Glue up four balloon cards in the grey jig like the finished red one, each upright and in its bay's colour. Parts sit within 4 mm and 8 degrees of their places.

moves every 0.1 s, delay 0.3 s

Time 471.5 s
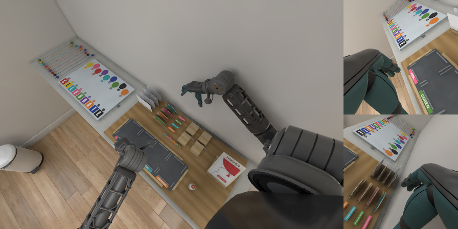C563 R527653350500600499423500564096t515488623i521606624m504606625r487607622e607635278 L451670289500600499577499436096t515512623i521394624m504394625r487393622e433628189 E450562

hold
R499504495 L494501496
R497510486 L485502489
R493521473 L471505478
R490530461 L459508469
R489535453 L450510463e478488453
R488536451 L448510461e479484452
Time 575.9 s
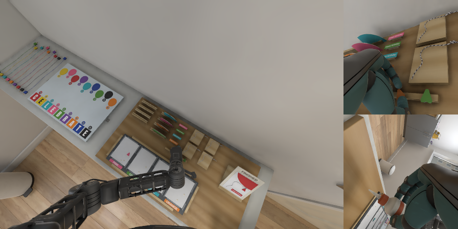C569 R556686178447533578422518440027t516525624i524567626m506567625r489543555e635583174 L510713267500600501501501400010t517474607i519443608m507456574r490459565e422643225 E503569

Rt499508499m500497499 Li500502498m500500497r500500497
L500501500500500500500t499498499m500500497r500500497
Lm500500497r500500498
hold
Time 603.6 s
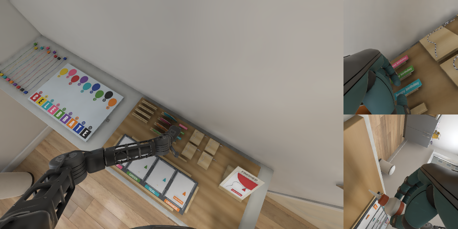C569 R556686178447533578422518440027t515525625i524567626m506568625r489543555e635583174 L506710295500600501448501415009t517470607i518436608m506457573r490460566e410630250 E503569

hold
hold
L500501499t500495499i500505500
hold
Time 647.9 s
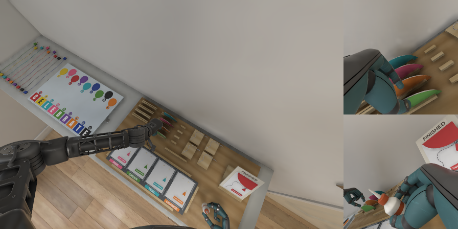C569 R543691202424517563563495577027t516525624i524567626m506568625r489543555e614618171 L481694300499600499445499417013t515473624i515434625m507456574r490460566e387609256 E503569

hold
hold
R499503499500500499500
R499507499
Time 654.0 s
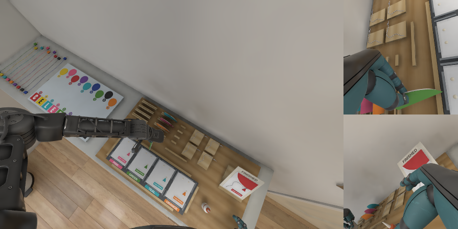C569 R560681186427513567568502573096t516488623i524606624m506606626r490540566e621608168 L475691286467594512407466511000t515463625i517448626m507456568r490459561e394587275 E503569

L490506476510543508500e501512497
L489506476512543506500e493518490
L488506477513543504500e485521484
L487505478513542504500e478523477
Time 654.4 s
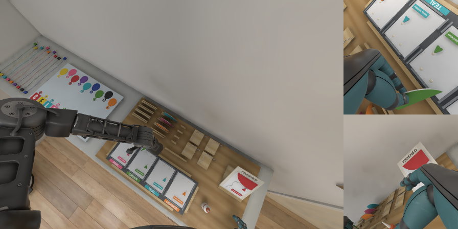C569 R560681186427513567568502573096t516488623i524606624m506606626r490540566e621608168 L471693277470586542441449562000t515463625i517448626m507456568r490459561e401587279 E503569

L487506478514542503500e474525470
L487506479514542503500e471523465
L487507480513541503500e471518464
L489507483512537503500e474513466
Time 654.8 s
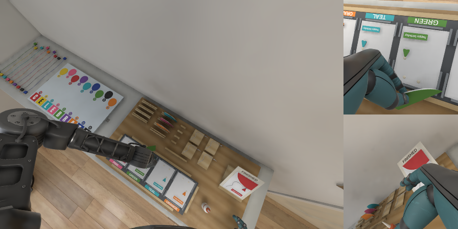C569 R560680186427513567568502573096t516488623i524606624m506606626r490540566e621608168 L467695269494576564481436574000t515462625i517448626m507456568r490459561e396594273 E503569

L491508487509529503500e481509473
L494508492506519502500t502495498e489505484
L497506497503509501500
R500500500 L499503499501503500500
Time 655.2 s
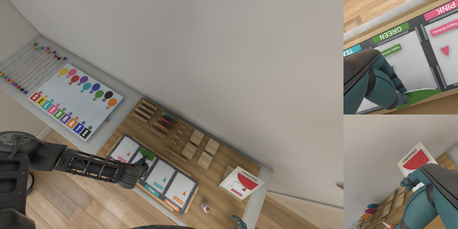C569 R560681186427513567568502573096t516488623i524606624m506606626r490540566e621608168 L463698260534564569527423558000t515462625i517448626m507456568r490459561e382602257 E503569

hold
hold
L501502502499498498500
L503505503497496497500
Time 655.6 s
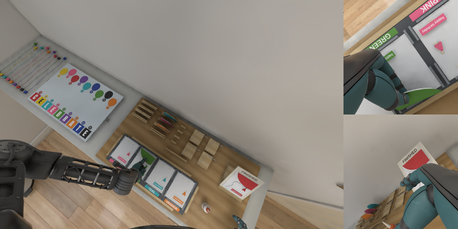C569 R560680186427513567568502573096t516488623i524606624m506606626r490540566e621608168 L462699259542562567535421551000t516462624i517448626m507456568r490459561e381602255 E503569

L503507503496495496500
L503507503496496496500
L502506502497497497500
L501505502498499499500
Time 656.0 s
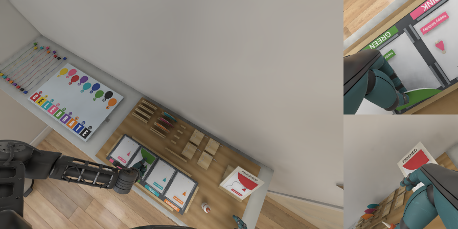C569 R560680186427513567568502573096t516488623i524606624m506606626r490540566e621608168 L463700259542562567532421553000t516462624i517448626m507456568r490459561e381603255 E503569

hold
L500501500
hold
hold
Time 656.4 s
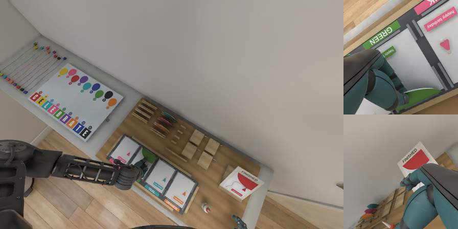C569 R560680186427513567568502573096t516488623i524606624m506606626r490540566e621608168 L464703260541563566526423558000t516462624i517448626m507456568r490459561e382603256 E503569

L501498502495500503500t501498499i500502499
L502496505490500506500t499500500i500501500
L504497508484500510500t500502500i500498500
L503501506480500513500t500504500i500496500
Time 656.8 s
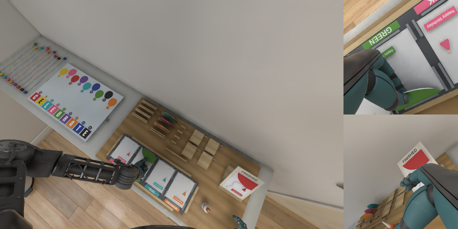C569 R560680186427513567568502573096t516488623i524606624m506606626r490540566e621608168 L464703260541564565527423558000t516463624i517448626m507456568r490459561e382603256 E503569

L503503506478500514500t501511500i499487499m500500502r500500501
L503504505478500514500t500517499i498476499m500500504r500501503
L502505503481499512500t500510500i498482499m500500504r500501504
L502505502485499510500t499503500i499493499
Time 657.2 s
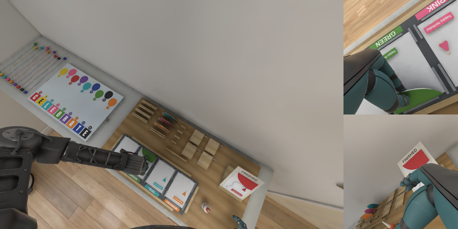C569 R560680186427513567568502573096t516488623i524606624m506606626r490540566e621608168 L464703262530582548537443574000t515466624i517447626m507456568r490459561e388600264 E503569

L498504497490500506500i500501500m500500502r500500502
L497501495495500503500
L497496495498500501500i500500501
L499492498m499500501
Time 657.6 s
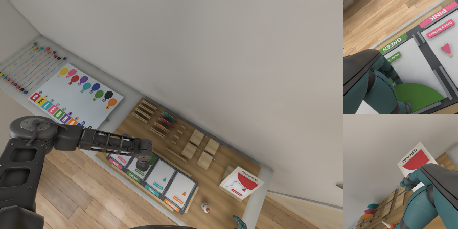C569 R560680186427513567568502573096t516488623i524606624m506606626r490540566e621608168 L465706262516595527543469585020t515478624i515429625m507456572r490460565e399600272 E503569

hold
Lm500500501
L500500500
hold
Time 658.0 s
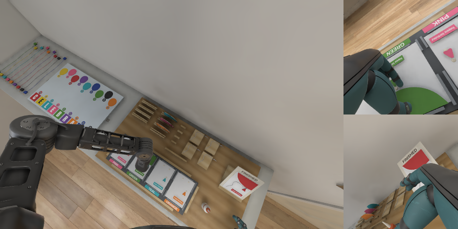C569 R560680186427513567568502573096t516488623i524606624m506606626r490540566e621608168 L464704261514596524544472585019t515477624i515429626m506457574r490460566e399599273 E503569

L500499501500499500500t500496500i499504499
L502495504499493500500i500506499m500500499r500500499
L505492509498485500500i500503500m499500500r500500501
L509491516497472499500t501498500i501503500m500500499r499500500
L512492521497462499500t500501500i500499500m500500501r500500501
L513493525496456499500t500499500i499500500
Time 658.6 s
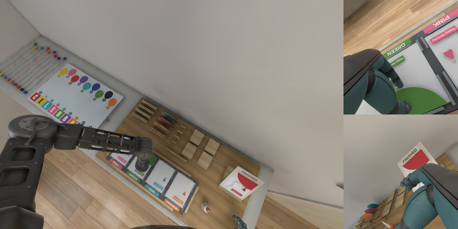C569 R560680186427513567568502573096t516488623i524606624m506606626r490540566e621608168 L464703261514596524541472587015t515474624i515433625m507457574r490460565e399599273 E503569

L513493526495455499500e493501494
L513493526495455499500t500499500e493500495
L513494526496456499500e492500494
L512494526496456498500e491502492
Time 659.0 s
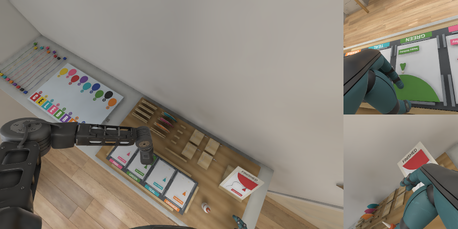C569 R560680186427513567568502573096t516488623i524606624m506606626r490540566e621608168 L468700269502597524495476597013t515473624i515433625m506457574r490460566e396599270 E503569

L512494526497455498500e491501492
L511494526498455497500e490501492
L511494526498455496500e490500492
L511493526499455496500
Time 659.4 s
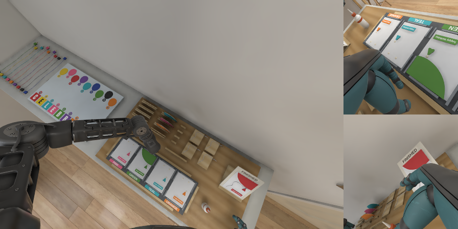C569 R560681186427513567568502573096t516488623i524606624m506606626r490540566e621608168 L473697279491598515438482577012t515472624i515433625m506457575r490460566e393600268 E503569

L510493525500455496500
L510494523500456495500
L510494523501457495500
L510494523501457495500
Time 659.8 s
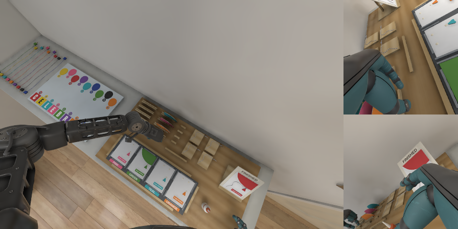C569 R560681186427513567568502573096t516488623i524606624m506606626r490540566e621608168 L478695290488599505404487525012t515472624i515433625m506457575r490460566e389600265 E503569

L511494523501456495500
L510496523501456495500
L510499522501459496500
L507504516501469497500
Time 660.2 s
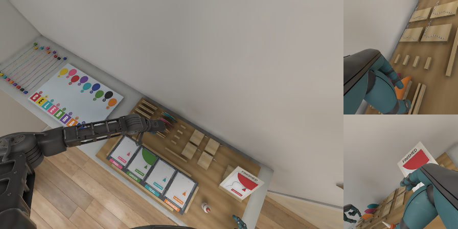C569 R560681186427513567568502573096t516488623i524606624m506606626r490540566e621608168 L482692299492600500407493465012t515472624i515433625m506457575r490460566e387605260 E503569

L504508510501480499500
L501507504501490500500
L501503501
L500501500
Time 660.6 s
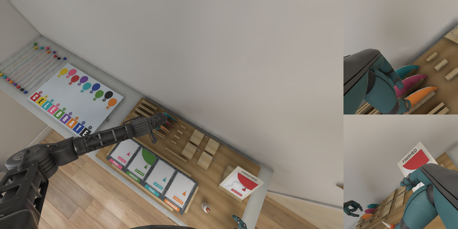C569 R560681186427513567568502573096t516488623i524606624m506606626r490540566e621608168 L486692308499600498438498421012t515472624i515433625m506457575r490460566e392617253 E503569

hold
L500501500t500496500i501505500
L500508499
L500516499t500496500i501506500
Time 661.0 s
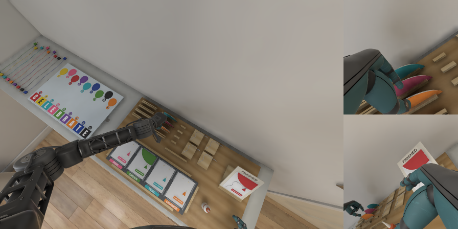C569 R560681186427513567568502573096t516488623i524606624m506606626r490540566e621608168 L486694309499600499445499416012t515472624i515433625m506457575r490460566e394619251 E503569

L500517499t500496500i500505500
L501512500t500496500i500505500
L501507501t500496500i501506500
L500503500t500496500i501506500
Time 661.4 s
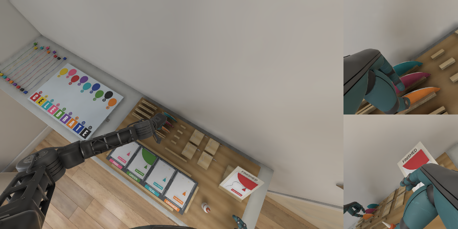C569 R560681186427513567568502573096t516488623i524606624m506606626r490540566e621608168 L486698308499600499445499416005t515468624i516439626m506457575r490460566e395621251 E503569

Lt500496500i501506500e499497503
Lt499496500
Lt499500500
Lt500496498i500505498m500500498r500500498
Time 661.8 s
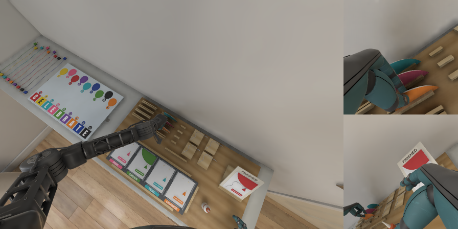C569 R560681186427513567568502573096t516488623i524606624m506606626r490540566e621608168 L487700309499600499445499416000t515463624i517446626m506457575r490460566e396622250 E503569

Lt501495498m500500497r500500497
Lt501493498i501504499m500500497r500500497
Lm500500497r500500497
hold
